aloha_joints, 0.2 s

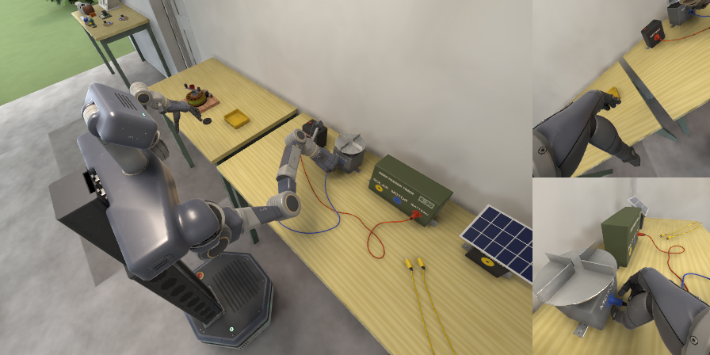R joints -6 63 -50 44 -8 -91 137, 707 -117 57, 59 1 -80, 1 -100 0, 14, tips 15 27 124, 16 68 125, 7 43 72, -10 41 62, -22 40 56. L joints -76 -66 140 125 89 -107 8, 288 394 229, 0 0 -100, -100 0 0, 96, tips 15 12 123, 21 -106 124, 4 -106 125, -13 -107 122, -28 -104 102. Torso joints 570. Base. Camera 73 -593 925, 31 56 -77, 78 -61 -12
[-1.321, -1.156, 2.439, 2.179, 1.548, -1.868, 0.138, 1.00, 0.015, 0.012, 0.123, 0.021, -0.106, 0.124, 0.004, -0.106, 0.125, -0.013, -0.107, 0.122, -0.028, -0.104, 0.102, -0.101, 1.091, -0.866, 0.760, -0.131, -1.591, 2.396, 0.15, 0.015, 0.027, 0.124, 0.016, 0.068, 0.125, 0.007, 0.043, 0.072, -0.010, 0.041, 0.062, -0.022, 0.040, 0.056, 0.570, 0.000, 0.000, 0.000]

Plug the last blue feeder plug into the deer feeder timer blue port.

[-1.319, -1.154, 2.438, 2.180, 1.547, -1.868, 0.137, 1.00, 0.015, 0.012, 0.123, 0.021, -0.106, 0.124, 0.004, -0.106, 0.125, -0.013, -0.107, 0.122, -0.028, -0.104, 0.102, -0.051, 1.053, -0.877, 0.946, -0.142, -1.716, 2.369, 0.15, 0.015, 0.026, 0.124, 0.015, 0.068, 0.125, 0.007, 0.043, 0.074, -0.010, 0.041, 0.064, -0.022, 0.040, 0.058, 0.571, 0.000, 0.000, 0.000]
